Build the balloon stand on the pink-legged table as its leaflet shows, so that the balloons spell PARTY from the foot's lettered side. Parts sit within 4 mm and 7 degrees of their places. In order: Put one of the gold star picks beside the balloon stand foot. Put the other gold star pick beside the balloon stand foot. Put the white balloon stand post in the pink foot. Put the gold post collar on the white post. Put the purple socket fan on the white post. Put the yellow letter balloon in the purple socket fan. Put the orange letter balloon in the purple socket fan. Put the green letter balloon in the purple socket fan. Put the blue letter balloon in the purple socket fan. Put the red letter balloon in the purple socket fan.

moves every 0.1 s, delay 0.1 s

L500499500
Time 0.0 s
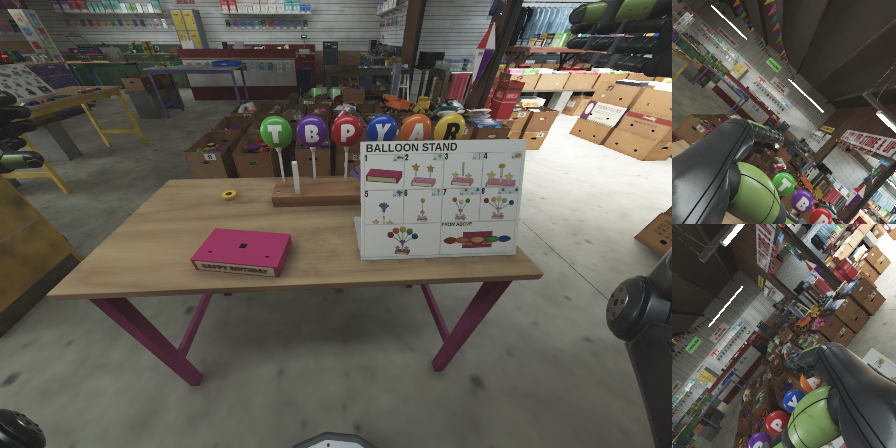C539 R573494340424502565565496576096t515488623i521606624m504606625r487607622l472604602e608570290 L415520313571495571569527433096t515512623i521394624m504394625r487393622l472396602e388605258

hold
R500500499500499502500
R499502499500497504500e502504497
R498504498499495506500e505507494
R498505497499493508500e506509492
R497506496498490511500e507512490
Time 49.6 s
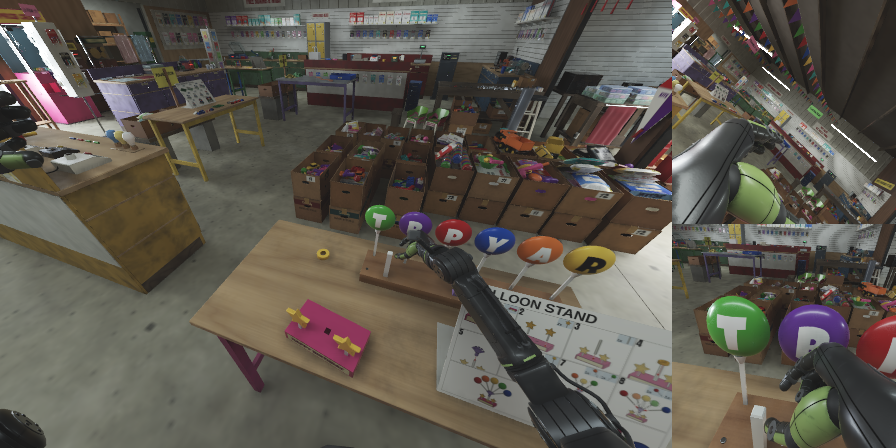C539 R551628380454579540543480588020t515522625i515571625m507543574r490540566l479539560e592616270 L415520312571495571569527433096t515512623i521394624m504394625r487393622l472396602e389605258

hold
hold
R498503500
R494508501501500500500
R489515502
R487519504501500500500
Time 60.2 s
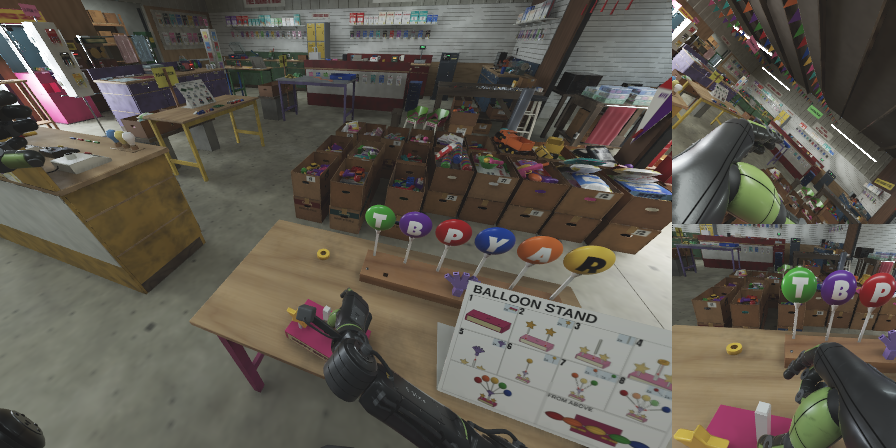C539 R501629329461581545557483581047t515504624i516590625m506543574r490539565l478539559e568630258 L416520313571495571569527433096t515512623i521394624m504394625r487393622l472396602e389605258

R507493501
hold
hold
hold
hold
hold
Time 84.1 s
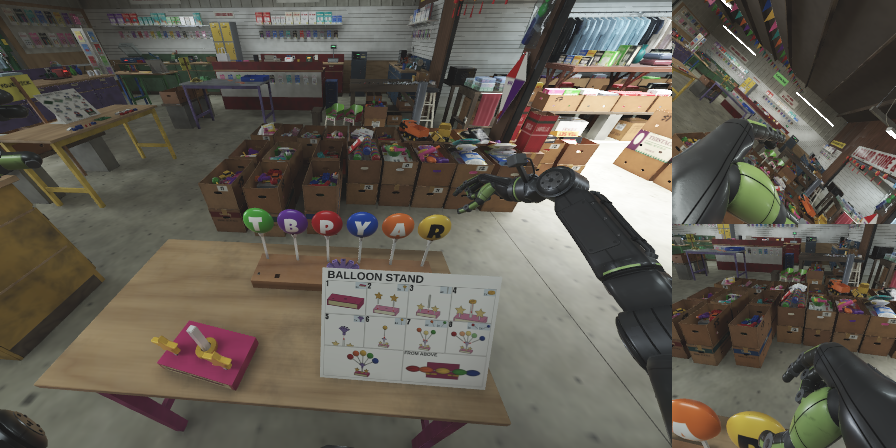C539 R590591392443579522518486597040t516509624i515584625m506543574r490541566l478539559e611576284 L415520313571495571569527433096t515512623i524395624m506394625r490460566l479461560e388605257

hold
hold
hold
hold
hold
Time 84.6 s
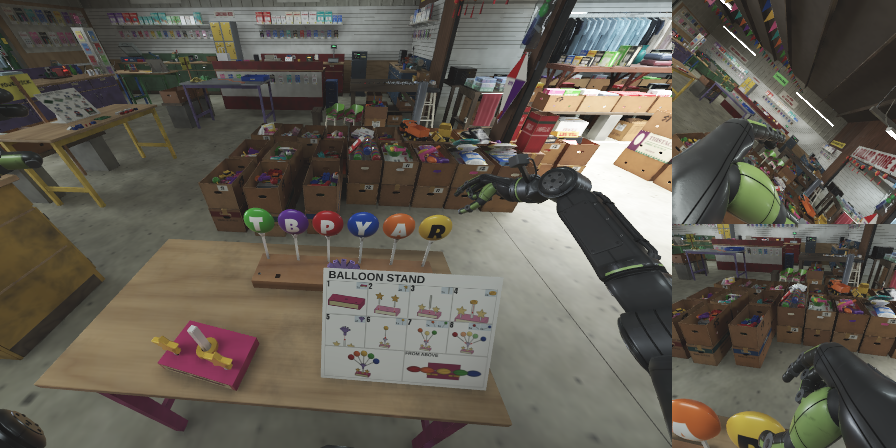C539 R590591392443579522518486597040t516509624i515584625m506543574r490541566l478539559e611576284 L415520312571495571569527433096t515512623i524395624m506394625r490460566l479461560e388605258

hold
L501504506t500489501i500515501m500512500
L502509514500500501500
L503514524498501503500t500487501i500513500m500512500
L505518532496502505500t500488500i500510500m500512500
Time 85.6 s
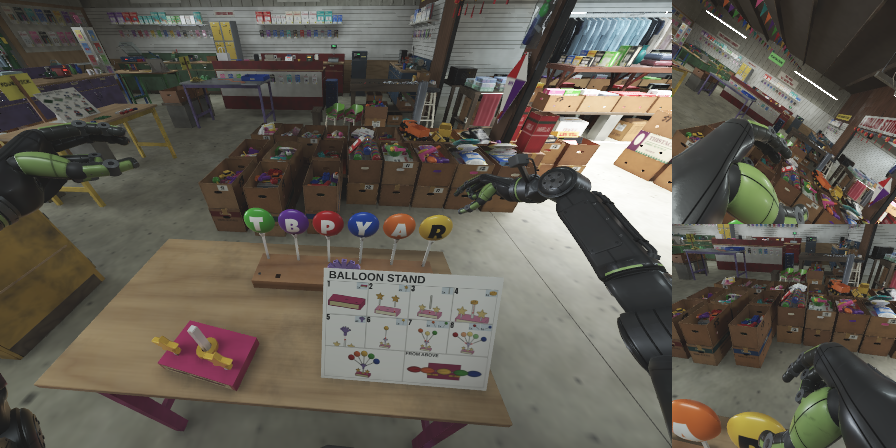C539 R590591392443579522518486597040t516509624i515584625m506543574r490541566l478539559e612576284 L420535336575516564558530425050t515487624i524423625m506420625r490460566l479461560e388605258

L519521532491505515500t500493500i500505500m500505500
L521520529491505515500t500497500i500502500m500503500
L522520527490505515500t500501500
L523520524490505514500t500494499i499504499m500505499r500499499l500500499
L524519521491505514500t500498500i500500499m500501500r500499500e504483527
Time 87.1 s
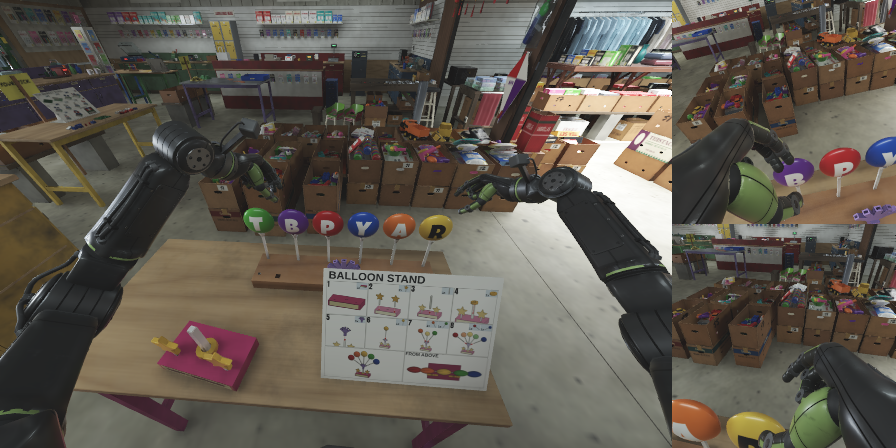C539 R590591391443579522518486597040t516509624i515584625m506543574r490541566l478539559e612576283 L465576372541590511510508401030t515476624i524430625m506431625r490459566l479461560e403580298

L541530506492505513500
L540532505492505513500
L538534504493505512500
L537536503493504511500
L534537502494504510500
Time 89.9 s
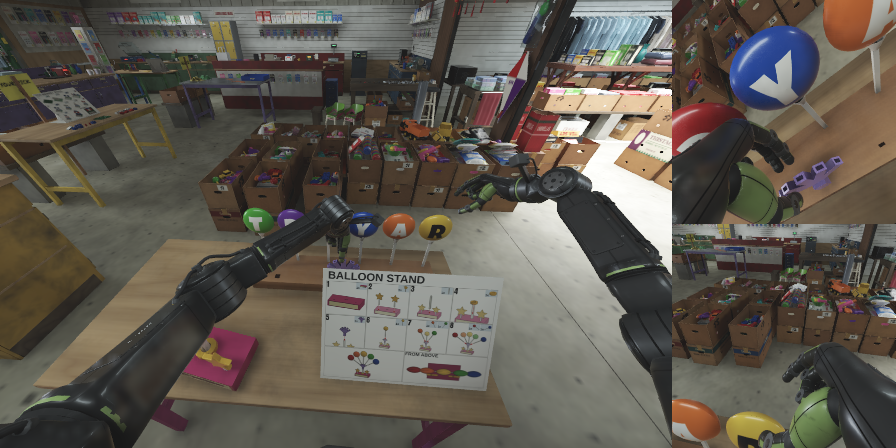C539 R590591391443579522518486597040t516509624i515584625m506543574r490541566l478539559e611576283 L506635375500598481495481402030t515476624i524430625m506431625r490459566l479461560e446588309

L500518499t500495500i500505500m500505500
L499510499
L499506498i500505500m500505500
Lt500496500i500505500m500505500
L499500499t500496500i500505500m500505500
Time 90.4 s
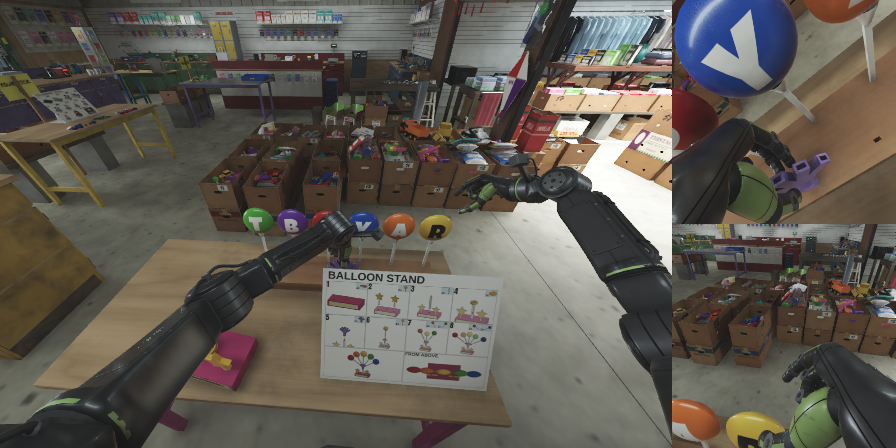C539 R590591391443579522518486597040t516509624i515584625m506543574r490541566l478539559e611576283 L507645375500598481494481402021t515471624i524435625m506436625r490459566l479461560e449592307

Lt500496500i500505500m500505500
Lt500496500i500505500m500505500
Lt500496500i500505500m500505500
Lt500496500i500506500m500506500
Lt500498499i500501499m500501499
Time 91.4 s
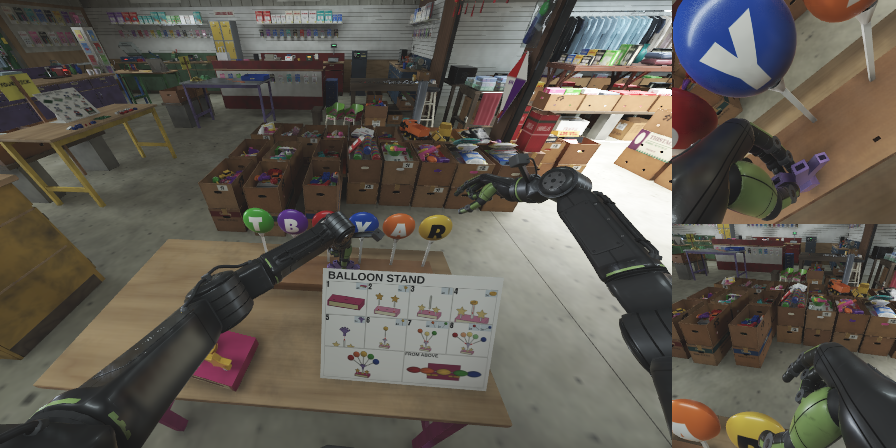C539 R590591391443579522518486597040t516509624i515584625m506543574r490541566l478539559e611576283 L507644375500598481494481402008t515465624i524443625m506443625r490459564l479461558e448592307

L493469493500501500500
L482468483500502500500t501489497r500500497e474494502
L472471473499503500500i499506498r500500497l500500498e461497498
L465475469499503500500
L463477469499503500500r499499497l500499498
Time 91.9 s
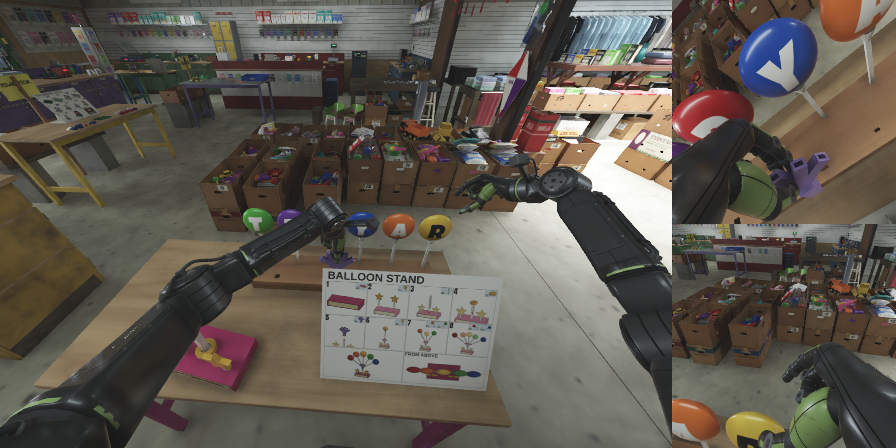C539 R590591391443579522518486597040t516509624i515584625m506543574r490541566l478539559e611576283 L499628367499598481491481402007t515465624i524443625m506443625r491460559l479461554e431589307

L462479469499503501500
L461481469499503501500
L459483470499503501500r500499498l500499499
L458485472499503500500
L456486472498503500500
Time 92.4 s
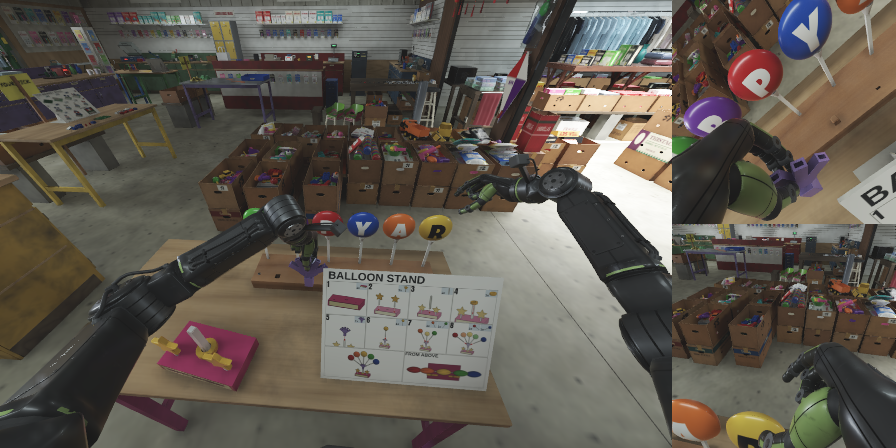C539 R590591391443579522518486597040t516509624i515584625m506543574r490541566l478539559e611576283 L480619352497598482487482403007t515465624i524443625m506443625r490459557l479460552e414589300

L455487472498503500500r500498499l500499499
L455488474499503501500e459487473
L454489474499503501500
L455491475499503500500
L454492476499503500500
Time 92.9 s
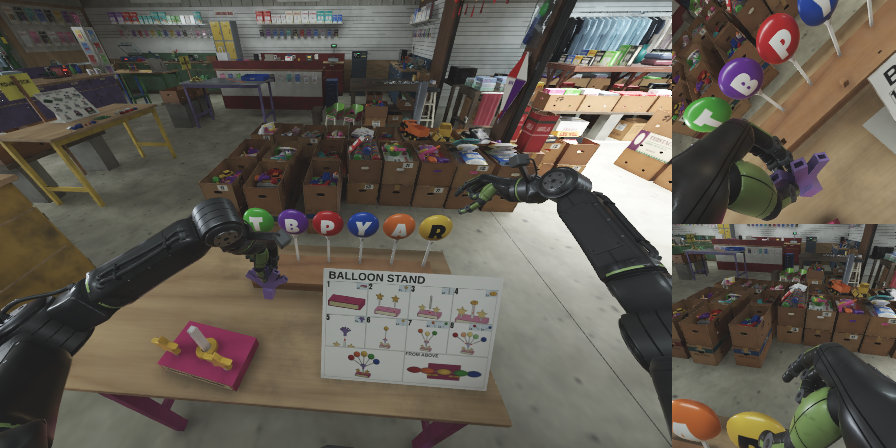C539 R590591392443579522518486597040t516509624i515584625m506543574r490541566l478539559e612576283 L457612338495598481482481404007t515465624i524443625m506443625r490457556l478458551e391584285

L453494477
L453495478500502500500
L452496478500503500500
L453497479499503501500
L458499482499503501500
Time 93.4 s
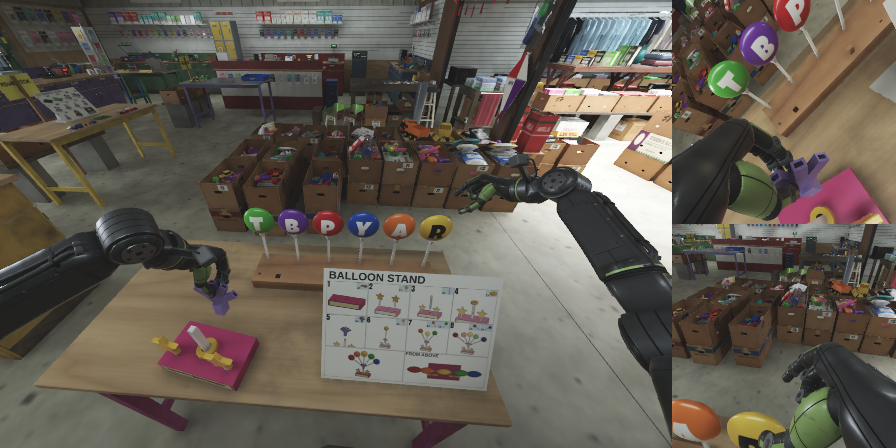C539 R590591392443579522518486597040t516509624i515584625m506543574r490541566l478539559e612576283 L431609325494598481477480405007t515465624i524443625m506443625r490457556l478458551e372569259

L465501486500502500500
L474502491500501500500
L483502494500501500500
L492502496
hold
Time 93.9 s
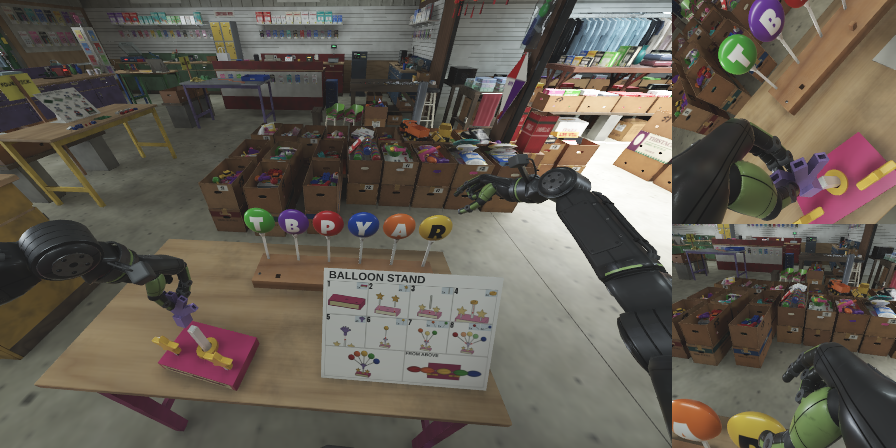C539 R590591392443579522518486597040t516509624i515584625m506543574r490541566l478539559e612576284 L414610319493598481473480406007t515465624i524443625m506443625r490457556l478458551e369550242

L500499499
hold
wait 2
L501499499
L502499499
hold
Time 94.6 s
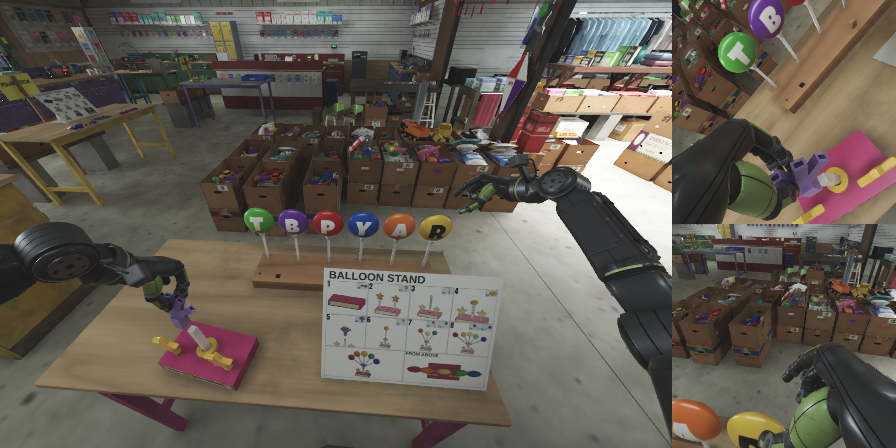C539 R590591392443579522518486597040t516509624i515584625m506543574r490541566l478539559e612576284 L414611319493598481473480406007t515465624i524443625m506443625r490457556l478458551e369549242

hold
hold
L501501497501501500500
L502502495503501499500
L503505493506502499500
L505506492508502498500
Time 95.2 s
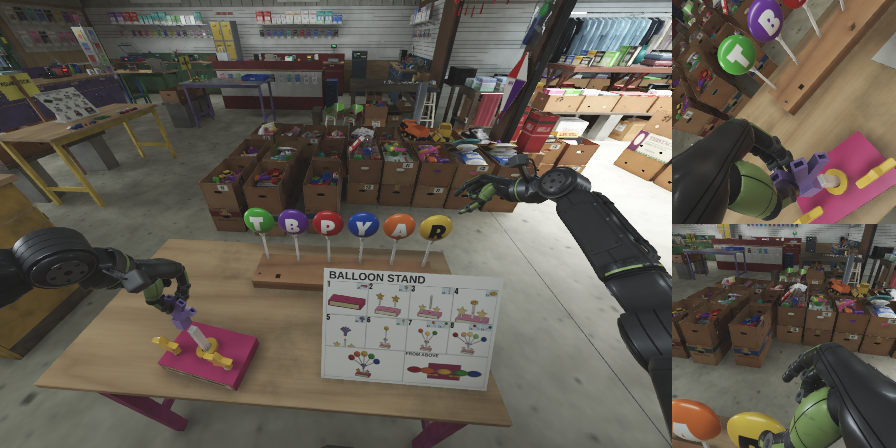C539 R590591392443579522518486597040t516509624i515584625m506543574r490541566l478539559e612576284 L415612318493599485472484405007t515465624i524443625m506443625r490457556l478458551e369546239

L505505493507502498500
L503503495505501499500
L502502496503501499500
hold
L501500498
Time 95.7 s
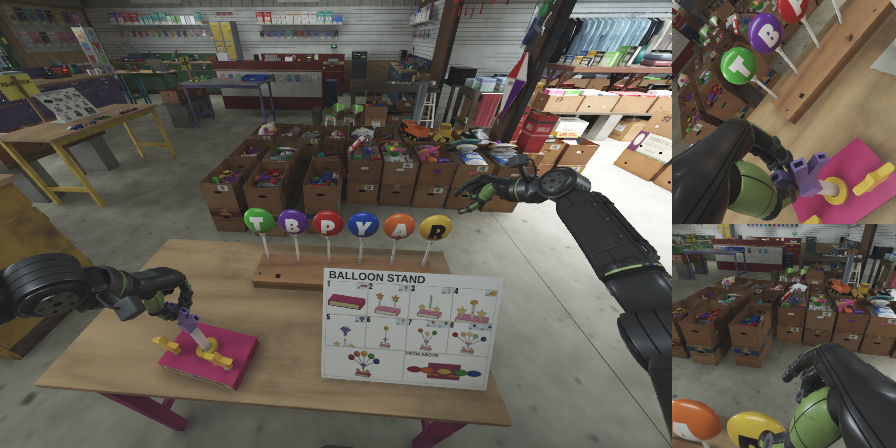C539 R590591392443579522518486597040t516509624i515584625m506543574r490541566l478539559e612576284 L417614316495600494469493405007t515465624i524443625m506443625r490457556l478458551e369541236

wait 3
L500499499
L499500499
L499502500
L499503500
L499504501501500500500
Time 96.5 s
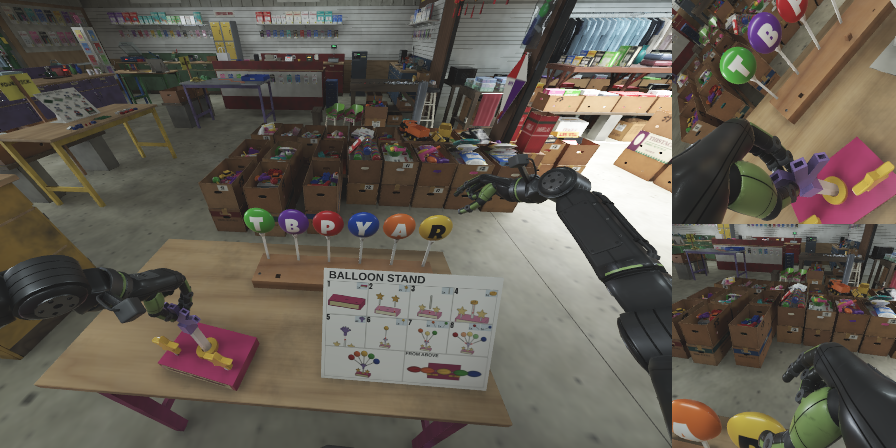C539 R590591392443579522518486597040t516509624i515584625m506543574r490541566l478539559e612576284 L416615316495600494469492405007t515465624i524443625m506443625r490457556l478458551e369542236

L499504500
L500503500
L500502499
L500501499
L501501498
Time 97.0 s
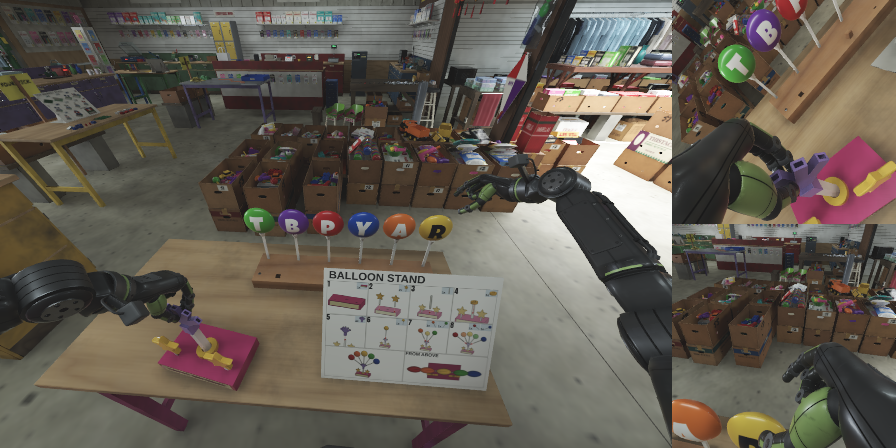C539 R590591392443579522518486597040t516509624i515584625m506543574r490541566l478539559e612576284 L416618317495600494469493405007t515465624i524443625m506443625r490457556l478458551e369542237

L501503498
L501504498
L500504499
L500504499
L500504499501500501500
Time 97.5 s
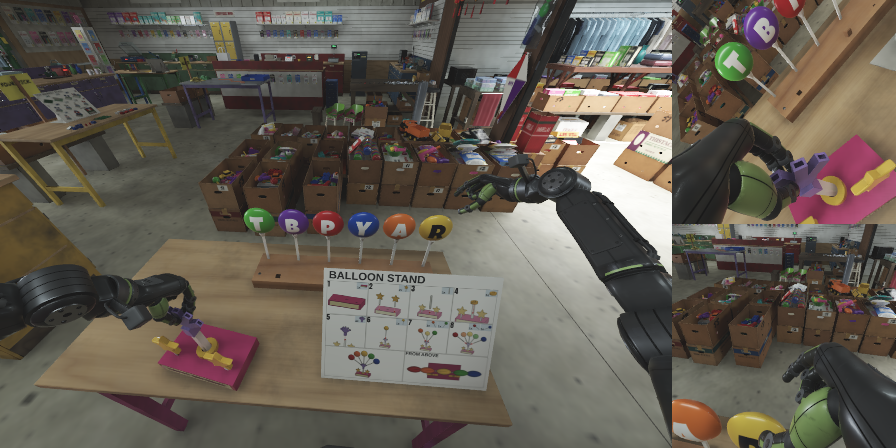C539 R590591392443579522518486597040t516509624i515584625m506543574r490541566l478539559e612576284 L416620316495600494469493405007t515465624i524443625m506443625r490457556l478458551e369543237

L501504499
L501504499
L500504499
L500504499
L500504499t502489497i498507498
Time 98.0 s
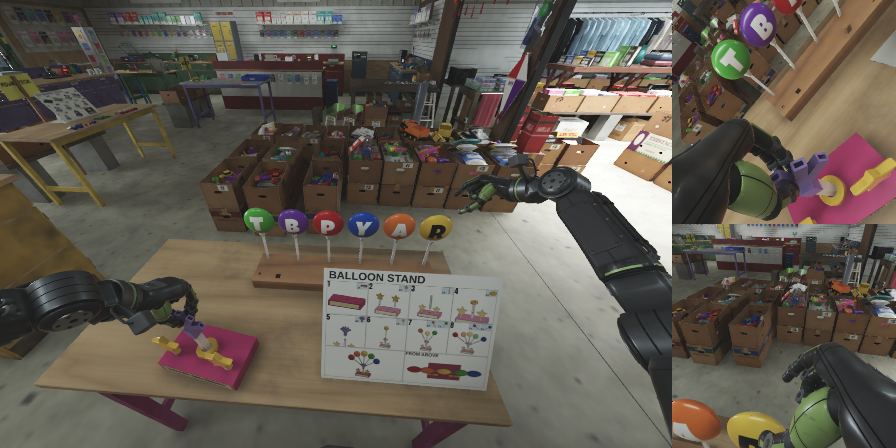C539 R590591392443579522518486597040t516509624i515584625m506543574r490541566l478539559e612576284 L416623316495600495469494405007t515465624i524443625m506443625r490457556l478458551e369544238

L500504499
L500504499
L500499499
hold
L500499499
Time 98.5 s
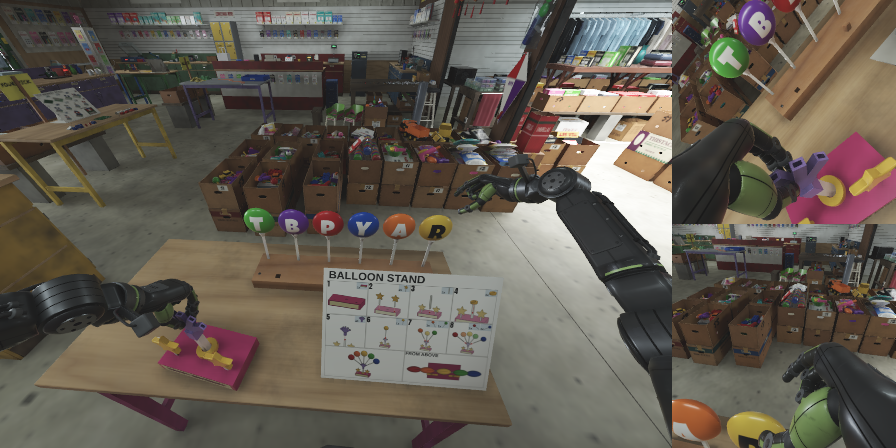C539 R590591392443579522518486597040t516509624i515584625m506543574r490541566l478539559e612576284 L416624317495600495469494405007t516465624i523443626m506444625r490457556l478458551e369545239

hold
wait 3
Rt499499501i500502501m500500503
Rt499493501i501509501m499503518r500498510l500500502
Rt499485500i504513500m498523541r498507536l502497519
Rt500482498i505518498m498544545r497539554l498517544
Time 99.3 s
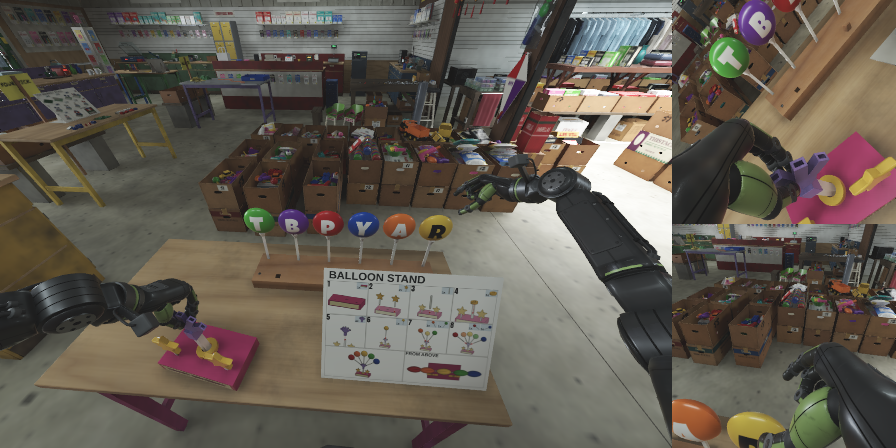C539 R590591392443579522518486597046t515505625i516590626m505544584r490539571l479539561e612576284 L416624317495600495469494405007t516465624i523443626m506444625r490457556l478458551e369545239

Rt500485498i502513498m499554533r496557546l493552544
Ri502508499m500543513r498559521l490563525
Rm500524502r501530502l493549501
Rm500510499r501516498l500520494
Rm500504499l502507496
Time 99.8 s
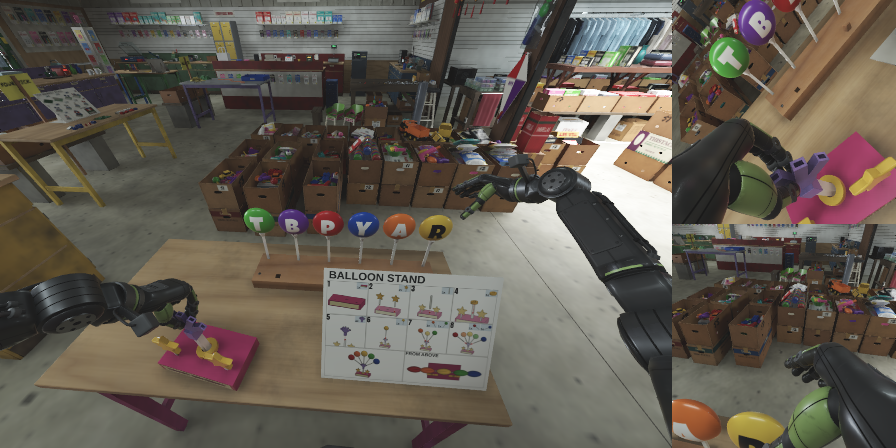C539 R590591392443579522518486597096t515488623i520604625m504604626r487601623l470599605e612576284 L416624317495600495469494405007t516465624i523443626m506444625r490457556l478458551e369545239

Rr500505499l501504498
Lt500490497i499506498
Lt500495499i500503499m500502499
Lt500501500i500499500m500499500
Lt500502500i500497500m500497500
Lt500504500i500496500m500496500
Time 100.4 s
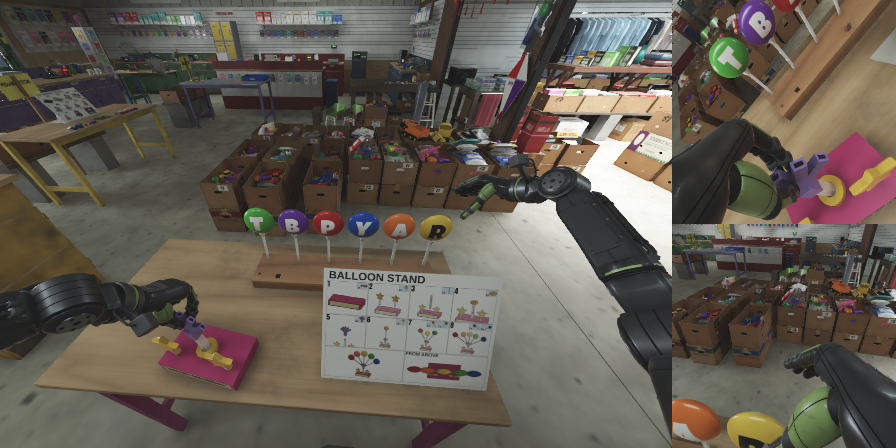C539 R590591392443579522518486597096t515488623i521604625m504606625r487607621l471605602e612576284 L416624317495600495469494405009t516466625i524442626m506443625r490457556l478458551e369545239

Lt500507500i500492500m500492500r500502502l500501502
Lt500505500r500501504l500501503
Lt500502500i500496500r500502507l501502506
Rt500503501i500499500m500498500r500498500l500499500 Ll500500504
R500504500t500516501i500488500m500488500r500487500l501491505 L500495498r500501503l500500502
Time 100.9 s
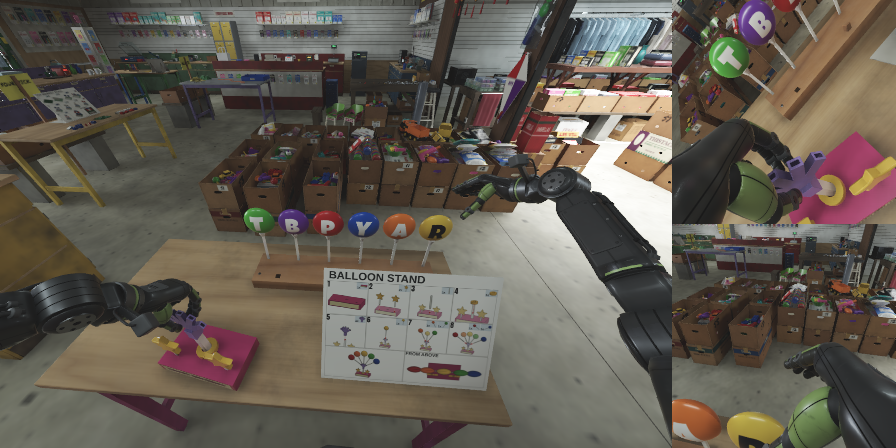C539 R590591392443579522518486597096t515488623i521604625m504606625r487607621l471604602e612576284 L416624317495600495469494405023t515472624i524434626m506435625r490458559l478460554e369545239

R500513503m500488500 L501489498r500500502l500500502
R497522505500499500500t500513500m500488500r500488500 L501479498r500500502
R493528507t500501500i501497500r500494500l500492503 L501470498
R490527506500499499500t501505500i500497500m500496500r500493500l500494502 L497463501502499499500r500500502l500500502
R491520503t500504500i500495500m500495500 L489458507504498499500
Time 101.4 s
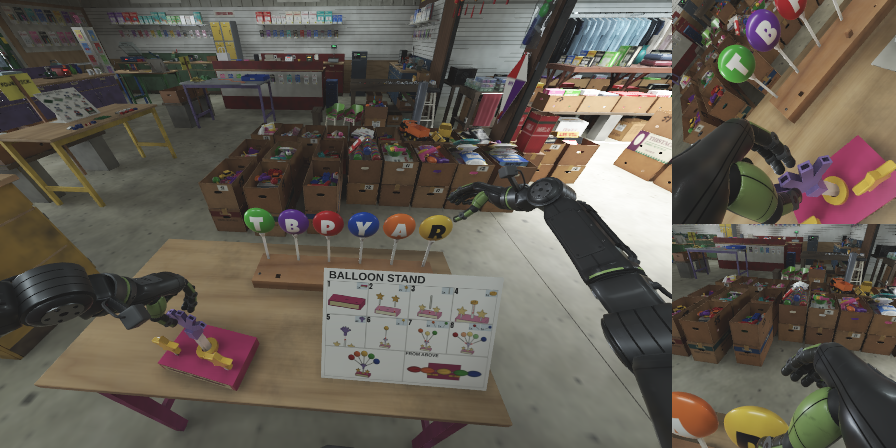C539 R589600394443579521517486598073t515504624i521592625m504592625r487592621l473593608e608580286 L416616316494600495469494405022t516472625i524435626m506434625r490459564l478460558e370541236

R495509500t500502500i500500499m500499500 L482458512507496499500r500501501
R498503499t500506500i500497500m500497500 L477461516509495498500r500501501l501501501
Rt500501500i500499500m500499500l499503499 L474464519511494498500
Rt500505500i500495501m500498500 L472465521511494499500
Rt500498500i500499500m500498500 L471465521511494499500
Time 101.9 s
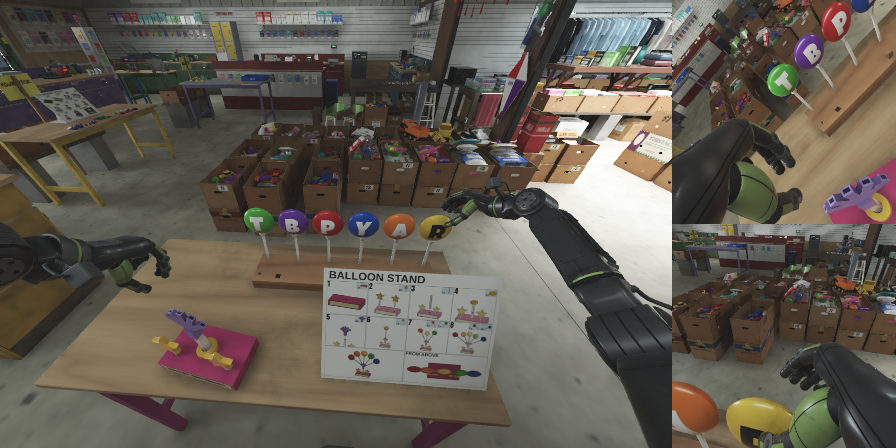C539 R586606396443580521516486598063t515509624i521587625m504588625r487587621l473586610e606582287 L405593325497599511478510403022t516472625i524435626m506434625r490460566l479461560e372533227

Rl499505498 L472466522512493498500
L472467521512493498500
Rl499503499 L472467521512493499500
Rl499503499 L472467522513493499500
L473467523513493498500
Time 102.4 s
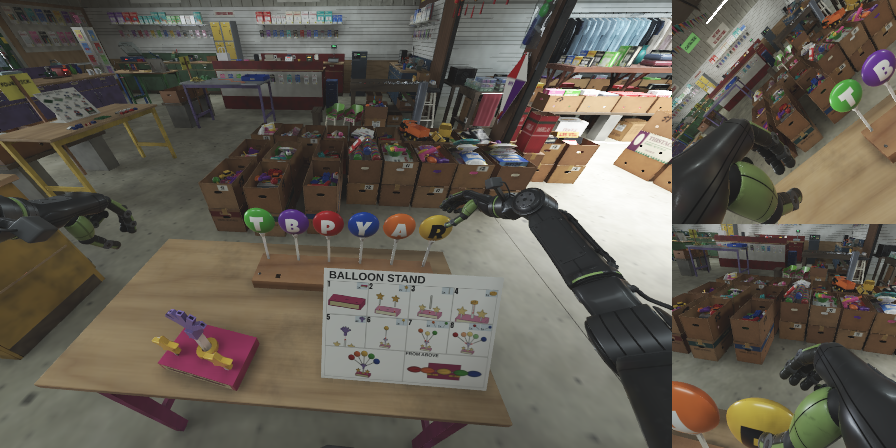C539 R586606396443580521516486598063t515508624i521586625m504586625r487587621l473586610e606582287 L391577337497596529489529405022t516472625i524435626m506434625r490460566l479461560e372534225

L473467523513493498500
L473468523514492499500
L474468523514492499500
L475467523515492498500
L478470522513493498500
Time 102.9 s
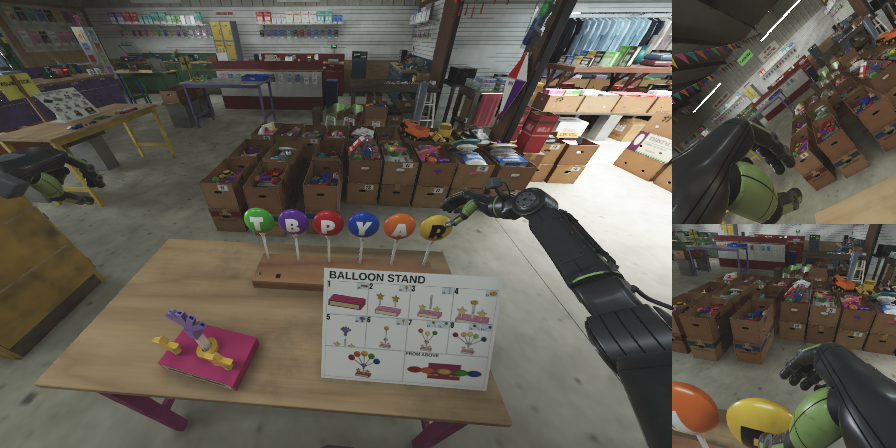C539 R586606396443580521516486598063t515507624i521586625m504586625r487587621l473586610e607582286 L374557353494584554505554416022t516472625i524435626m506434625r490460566l479461560e370540232

L482474519510494499500
L486479515506496500500
L490484511
L495491506
L499496501
